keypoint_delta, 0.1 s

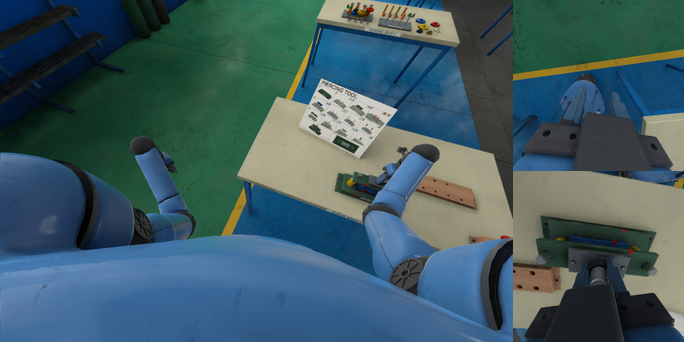R 601 735 340, 0 100 -1, -100 0 6, 31. L -413 731 371, 0 100 0, 65 0 76, 44. Base. Camera 875, 0 88 47, 100 0 0

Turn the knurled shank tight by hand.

R500499499517500501487501500 L500500500500500499500500499 B500500500
